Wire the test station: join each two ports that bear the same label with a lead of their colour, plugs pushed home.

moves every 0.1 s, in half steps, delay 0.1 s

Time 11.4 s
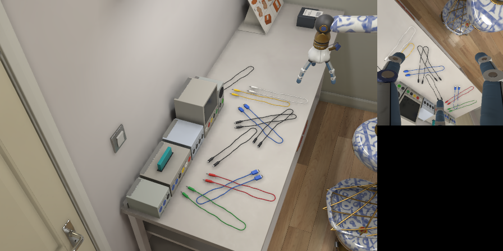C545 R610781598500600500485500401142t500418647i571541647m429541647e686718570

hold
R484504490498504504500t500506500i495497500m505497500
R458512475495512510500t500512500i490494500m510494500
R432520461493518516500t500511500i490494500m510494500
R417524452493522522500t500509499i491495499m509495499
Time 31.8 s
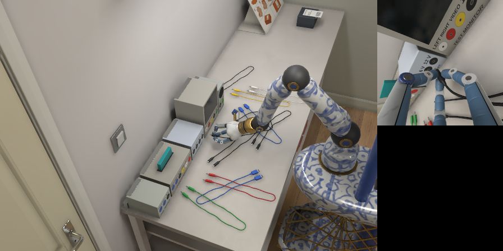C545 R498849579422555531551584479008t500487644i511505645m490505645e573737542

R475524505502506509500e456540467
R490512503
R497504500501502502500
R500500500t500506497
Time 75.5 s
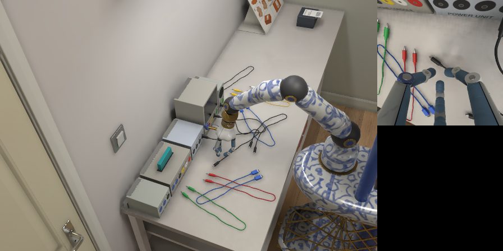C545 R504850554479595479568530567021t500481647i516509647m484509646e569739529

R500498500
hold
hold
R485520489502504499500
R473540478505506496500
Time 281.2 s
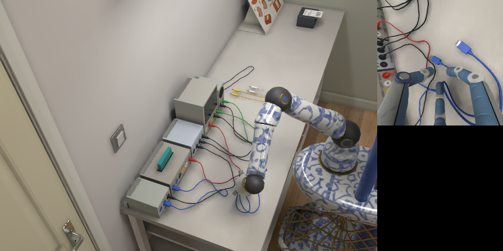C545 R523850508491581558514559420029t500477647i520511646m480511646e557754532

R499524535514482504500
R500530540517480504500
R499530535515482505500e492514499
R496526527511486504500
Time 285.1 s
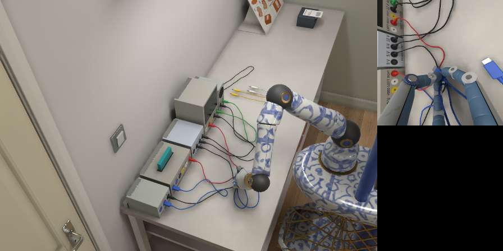C545 R521853520477572566524570432006t500495642i514503646m486502646e558752533

hold
R500490500
R499482498
R493476495500498500500
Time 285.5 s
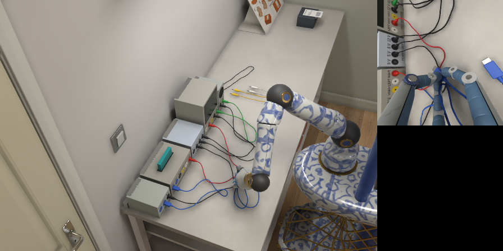C545 R521851520477572566524570432006t500495642i514503646m486502646e559752533

R485472492
R472468482500492500500e503494500
R457468471500484500500e500498497
R438470458500480500500e495506488
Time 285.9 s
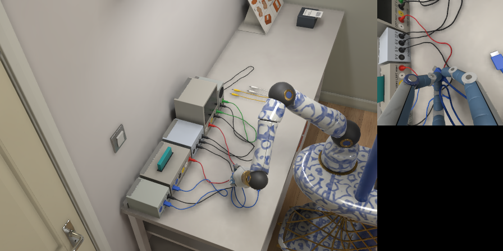C545 R516845517474572565527569433006t500495642i514503646m486502646e560749533

R425472449498476501500
R418480444498472501500
R414486442501472502500
R414492442501472502500
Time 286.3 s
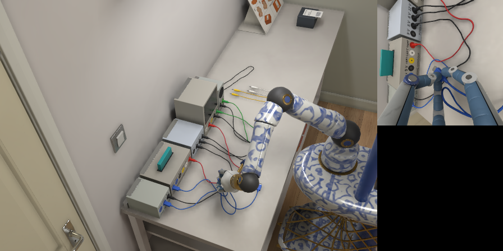C545 R499840506464572559539569439006t500495642i514503646m486502646e558752530

R412498443498472501500
R412500443498472501500
R414502442500472503500
R414506442500472503500
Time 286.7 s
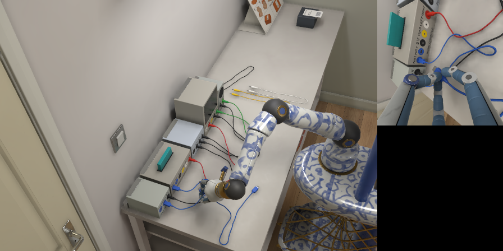C545 R480840493454573551550569448006t500495642i514503646m486502646e553760522

R412510443500472503500
R412516446498470501500
R414524452498472501500
R426532471498476504500
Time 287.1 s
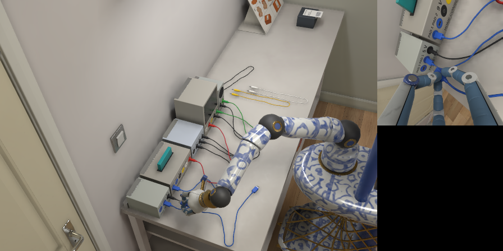C545 R461842482445573540560568459006t500495642i514503646m486502646e549771514

R440538488498480504500
R457534502500486503500
R470528508500492503500
R485516505498496501500
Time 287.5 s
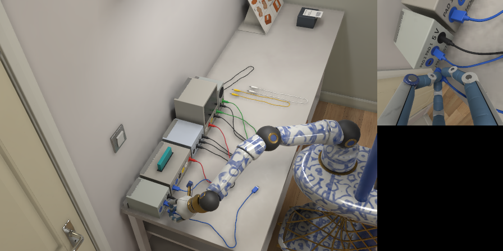C545 R449850480440572533564569466006t500495642i514503646m486502646e546782510

hold
R500498500
hold
R498500501
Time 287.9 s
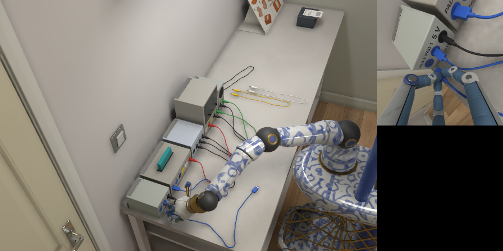C545 R448851480439572532564569466006t500495642i514503646m486502646e546784510

R493500504
R488498508499500498500
R488498508
R488500508499502498500
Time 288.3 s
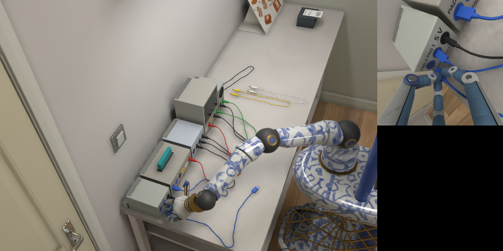C545 R446851481440573532565568466006t500495642i514503646m486502646e546785510

R490500503
R490500503
R491498505
R491500505
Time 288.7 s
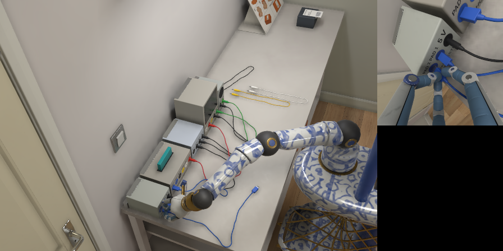C545 R443851482440574532565568465006t500495642i514503646m486502646e545788508

hold
R497500503
Rm516497493
hold
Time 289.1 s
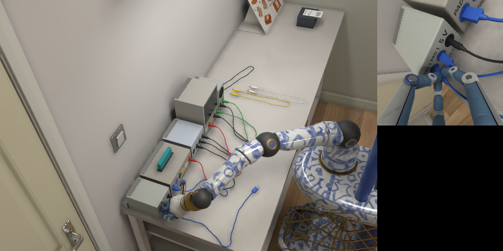C545 R443851482440574532565568465006t500496642i514504646m486502646e545789508

Rt500500501
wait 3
R495500504503496500500i486496493m515498493
R495500504507494502500t500499500i487496494m514498494
R495500507500496506500m514499494
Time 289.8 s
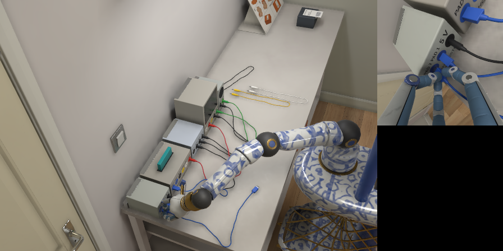C545 R443851482440573532565568466006t500495643i514504646m486502646e545788508

R495502507491500508500i488496494
R494502505500500503500t500501499i486495493m515498493
R493500504513500497500t500502499i484495492m516495492
R494500505503500500500t500503498i482495491m518494490
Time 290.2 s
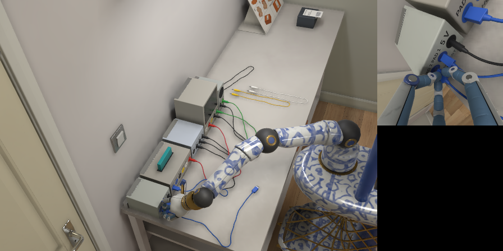C545 R442851482437572531564570467006t500495643i514503646m487503646e545787510

R495502507490500506500t500504498i480494490m519494489
R494500508497500503500
R493500504512500495500m520494489
R491502505504500499500
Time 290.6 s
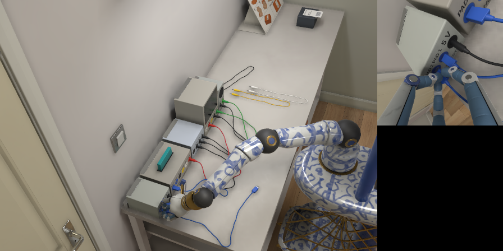C545 R442851483437571531563570467004t500497641i514503646m487502646e545787510

R492502509488500505500t500501499m520495490
R491500511493500504500i481494490
R491504508506500498500i482494491m519495490
Rm520495490
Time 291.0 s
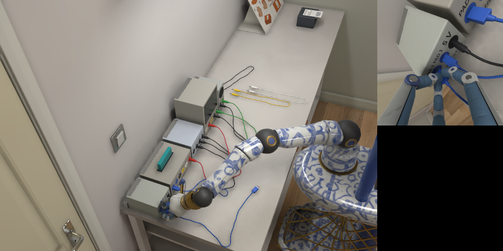C545 R441851483437571530563570467004t500497641i513503646m486503646e545787510

R492504506t500501500i481493490m521495489
Ri480493489m522494488
hold
Rm521495489
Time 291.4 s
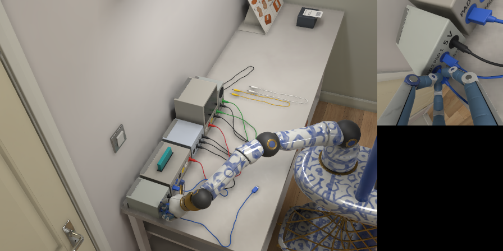C545 R441851483438571532564570469004t500498641i514503646m487503646e545789508

R493502511497502503500i481494490m521496489
R492502512494502505500t500500501
R491502511504500499500i482494491m520496490
R489504509515500493500t500499500i483495491m520496490
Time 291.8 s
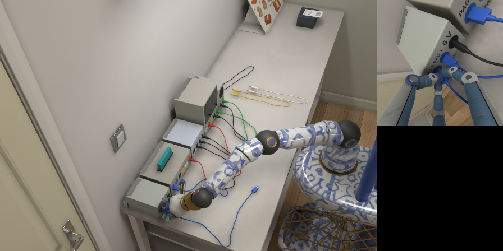C545 R441851483437571531563570467004t500498642i513504646m486503646e545788510

R489506509504500499500t500498501i484495492m519497491
R492504512488500508500t500497501i485495493m518497492
R490502513495500504500t500498501i484494492m519497491
R488504510510500497500t500502499i483494492m519494491
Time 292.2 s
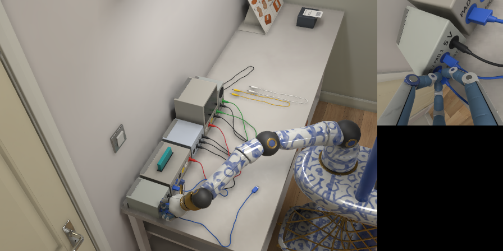C545 R441851483437571531563570467006t500496642i512505646m485504647e545788509

R489506509507500496500t500504498i482492491m521492489
R492504512498500501500t500505497i481492489m522492488
R493502511t500502498i483493490
R492502509498500501500t500501500i484494492m521496490
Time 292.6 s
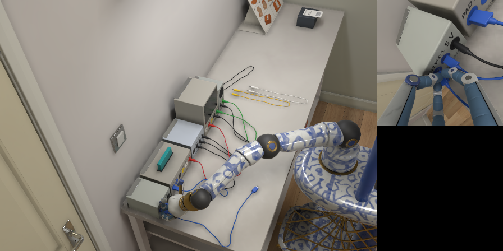C545 R441851483438571533564570469004t500498641i512504645m485502647e545790507

Rt500499500i485494492
Rt500501500i483493491m522496489
Ri487495494m516495493
R495502507t500501500i496498498m506499498
R498500504t500499500i501500500m500501500
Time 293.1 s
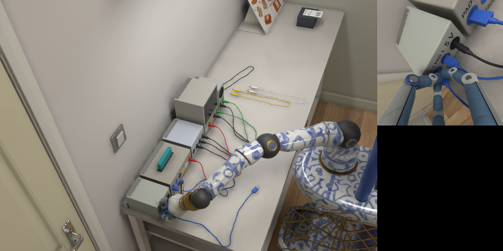C545 R441851483438572532565570469004t500498641i512504645m485502647e545790507

R498500504t500498500i501501500m499501500
R500500503500500503500t500497500i502501500m499501499
R503502500505500512500t500497500i503501500m499501499
R509506498510500521500t500492501i506504500m497504499
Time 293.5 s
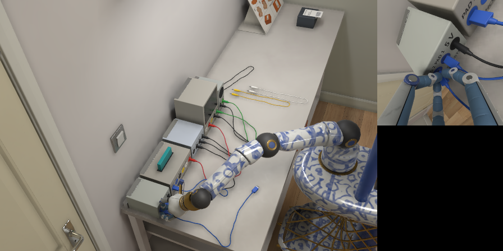C545 R441851483438571532564570469008t500496641i512505645m482503647e545789508

R515510495512498526500t500487503i511507501m496507499
R515508495515498530500t500487504i512509502m497508500
R515508495515498530500t500490504i511509503m500505501
R515510495513498531500i510509503
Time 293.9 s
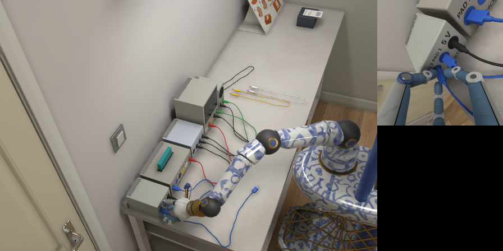C545 R443851482426555538550583476023t500483644i517508644m479509646e546785508

R516510497514498532500t500497501m502500500
R515510495514498532500i507508503
R515510495513500531500
R512510495512500529500
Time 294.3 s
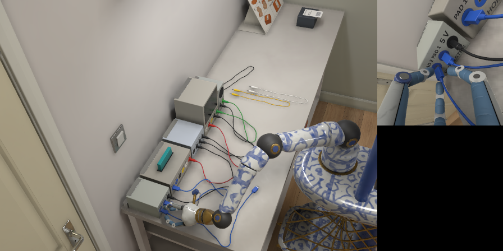C545 R445852481414532541529595487031t500478646i522513646m480511647e547787503

R507504496508500519500i502502501
R504500499504500507500i500500501
Ri496497499
R500500500i495495499
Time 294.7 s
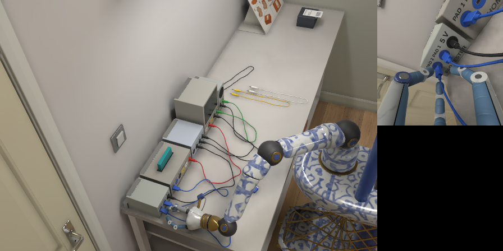C545 R447853481411517542516598493034t500478646i525517648m480511647e548791499

R499500498t500502500i495495498m503499500
R498504494t500505500i494495499m505498500
R497506490i495496499
R498506491t500505500i496497500m504497500
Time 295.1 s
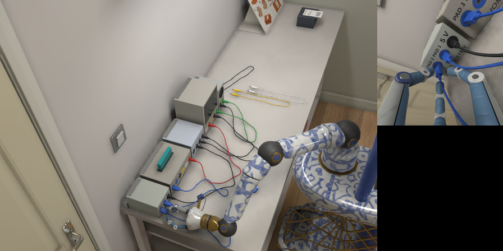C545 R447854480411517542516599493027t500480646i520512647m482510647e548792499

Rt500505500i496497500m504497500
Rt500505500i496498500m504497500
R500498500t500505500i495498500m505498500
Rt500504500i495498500m505498500
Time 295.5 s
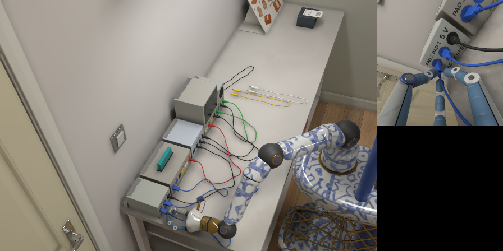C545 R446854479411517542516599493014t500486646i515508647m487507647e548794498

R501498502i496497500
R502492506t500502499i498498498m503498498
R502486512t500507497i492495495m509495495
R496490511t500501500i498499499m502498499
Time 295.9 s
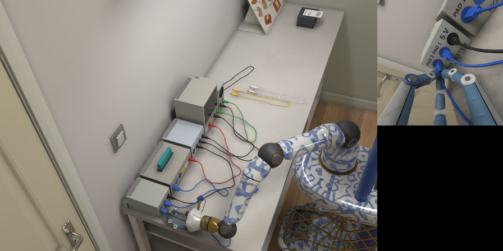C545 R447854479411517542516599493005t500490646i510506647m491505647e548793499

R491496508t500504498i492495497m507496497
R487498509t500509495i486491492m513492492
R483498511t500513492i481489488m517490489
R479498513t500512493i482490488m515491490
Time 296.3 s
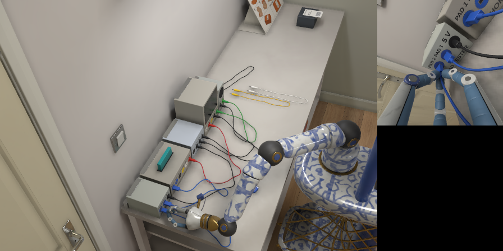C545 R446852480411517542516598493003t500491646i511506647m493504645e548791499

R476500512i482490489
R476500512i481489488m516491490
R478496514t500513493i480488487m516490489
Ri479488486m517490489
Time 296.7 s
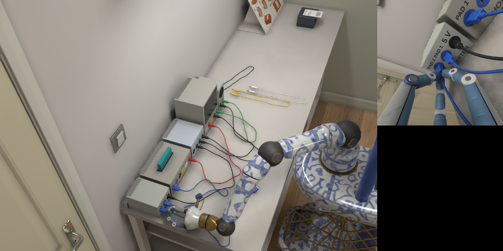C545 R445853481411518542516598493002t500492645i511506647m494504644e547793499

hold
hold
R488498508t500510494i481489488m514491491
R497498503t500500498i491495494m503497497
R498498501t500489501i504502499m490505501
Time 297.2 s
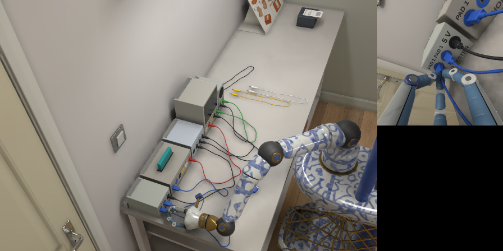C545 R445853481411518542516598493002t500493645i511507647m494504644e547792499

R497498503500500500500t500485502i509505500m486507502
R501498502494500490500t500485502i511506501m485508503
R507496499489500478500t500493501i507504501m488506503
R510486497488500474500i504502501m496502501
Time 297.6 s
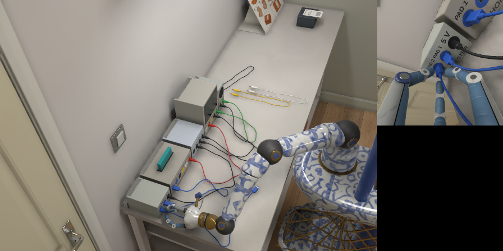C545 R445853481412524542521597490028t500477647i518511646m481511646e547791500

R512478495487498472500t500501500m500500501
R510474497487500472500i502501500m502499500
R509472498487500472500i501500500
R507472496487500472500i499499500
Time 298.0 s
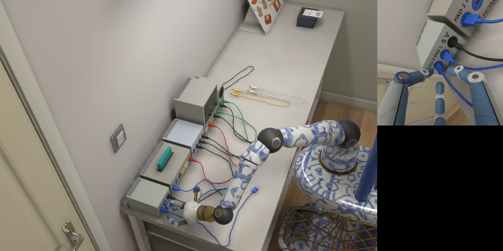C545 R448849480419545538540589481031t500477647i521512647m480511647e547781506

R507470499487500472500
R507472496487500472500
R506474498488500474500
R504484499493500482500
